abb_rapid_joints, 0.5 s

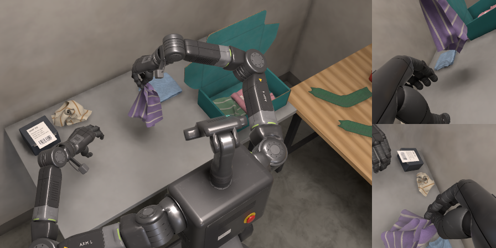R joints 110 27 -72 92 90 -82 28, 486 -26 373, 0 0 -100, 76 65 0, 0, tips 16 57 117, 23 51 124, 6 58 127, -11 44 119, -27 50 109. L joints 57 67 -47 107 115 -51 -40, 465 205 203, 18 -38 -91, -39 82 -42, 57, tips 15 -11 124, 21 -83 125, 4 -83 125, -13 -83 121, -28 -85 109. Torso joints 283. Base. Camera -447 487 1560, 48 -36 -80, -57 -82 3
T_ROB_R: MoveAbsJ [109.9,27.5,-71.8,92.1,89.6,-82.1,28.0], vmax, fine, tool0;
T_ROB_R: g_MoveTo 0.0;
T_ROB_R: Set_thumb [15.7,57.1,116.7];
T_ROB_R: Set_index [22.9,51.1,124.5];
T_ROB_R: Set_middle [5.9,58.3,127.3];
T_ROB_R: Set_ring [-11.3,44.0,119.1];
T_ROB_R: Set_little [-27.1,49.6,109.4];
T_ROB_L: MoveAbsJ [57.2,67.0,-46.6,107.4,115.2,-51.0,-39.5], vmax, fine, tool0;
T_ROB_L: g_MoveTo 57.1;
T_ROB_L: Set_thumb [15.2,-10.6,124.5];
T_ROB_L: Set_index [21.4,-82.6,125.2];
T_ROB_L: Set_middle [4.1,-82.9,125.2];
T_ROB_L: Set_ring [-12.6,-83.3,121.2];
T_ROB_L: Set_little [-27.5,-85.3,109.1];
Set_torso [283.3];
Set_base [0.0,0.0,0.0];

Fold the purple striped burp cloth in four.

T_ROB_R: Set_thumb [20.7,78.3,101.2];
T_ROB_R: Set_index [18.8,30.2,112.8];
T_ROB_R: Set_middle [5.1,39.9,117.6];
T_ROB_R: Set_ring [-11.3,43.9,119.0];
T_ROB_L: g_MoveTo 57.4;
T_ROB_L: Set_thumb [15.0,-10.4,124.2];
T_ROB_L: Set_index [21.4,-82.4,125.2];
T_ROB_L: Set_middle [3.8,-83.0,124.9];
T_ROB_L: Set_little [-27.6,-85.4,109.0];
Set_base [0.0,0.1,0.0];
